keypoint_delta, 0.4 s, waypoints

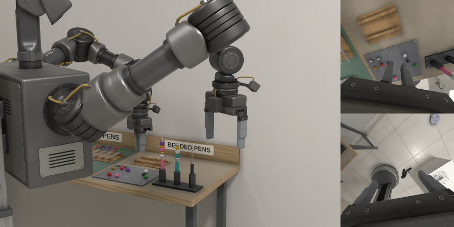R 140 363 1345, 0 100 0, 59 0 -81, 110. L -115 543 1896, 0 100 0, 52 0 -85, 20. Camera 640, 0 21 98, 100 1 0

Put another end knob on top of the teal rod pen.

R500500500 L440555544499500500499500500
